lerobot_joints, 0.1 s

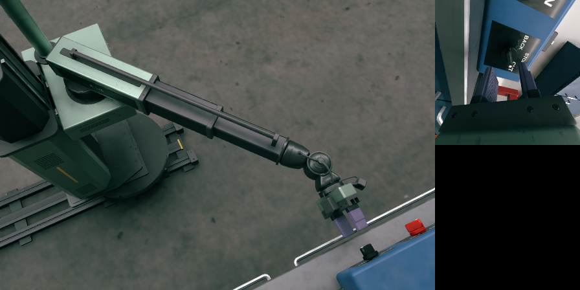R joints 50 187 179 -89 -40 -31, 542 -771 967, 0 -100 -1, 50 -1 86, 38. Torso joints 499. Base. Camera 177 -768 1968, 14 33 -94, 91 -42 -2
{"j1.pos": 50.1, "j2.pos": 187.4, "j3.pos": 178.8, "j4.pos": -89.0, "j5.pos": -39.8, "j6.pos": -30.9, "grip.pos": 40, "t1.pos": 499.0, "forward.pos": 0.0, "left.pos": 0.0, "turn_left.pos": 0.0}

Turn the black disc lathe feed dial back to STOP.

{"j1.pos": 51.7, "j2.pos": 199.8, "j3.pos": 191.2, "j4.pos": -89.8, "j5.pos": -38.1, "j6.pos": -30.5, "grip.pos": 40, "t1.pos": 500.2, "forward.pos": -0.1, "left.pos": 0.0, "turn_left.pos": 0.0}
